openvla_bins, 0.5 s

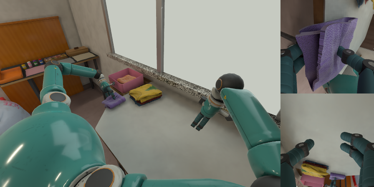R 261 117 617, -6 61 79, -64 58 -50, 49, tips 0 -34 145, 12 32 147, -12 33 147. L -193 43 1016, 56 80 -22, 31 -44 -84, 30, tips 0 23 143, 12 -24 145, -12 -25 145. Base. Camera 598, -8 -83 -56

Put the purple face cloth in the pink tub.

128 128 128 128 128 128 100 128 128 128 128 128 128 128 128 128 128 126 126 140 121 136 41 128 128 130 128 130 128 128 130 128 128 128 128
